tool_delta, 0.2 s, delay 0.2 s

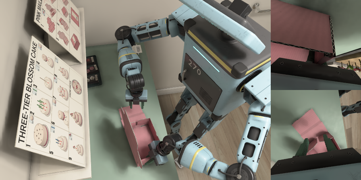R 4 1055 611, 2 100 -7, 100 -3 -4, 50. L 54 1147 335, -55 81 -20, 33 -1 -94, 9. Base. Camera 1184, 0 83 56, 100 0 0

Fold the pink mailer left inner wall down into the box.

R565482494502502535500 L497469501502500501491 B500500500
